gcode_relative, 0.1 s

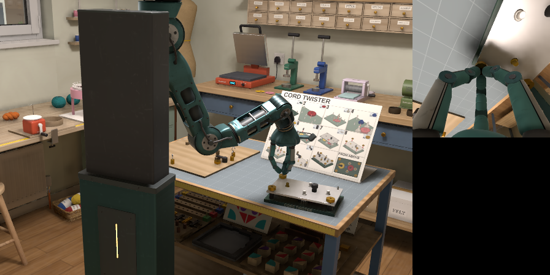R 411 -289 75, -2 0 -100, -99 17 2, 5, tips 0 -11 152, 10 5 153, -9 5 153. Base. Camera -1104 -643 651, 88 37 -29, 40 -92 2

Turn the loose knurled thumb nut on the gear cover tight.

G91 G1 X-0.3 Y-0.1 Z-0.5 A0.0 B0.2 C13.0 S5.8
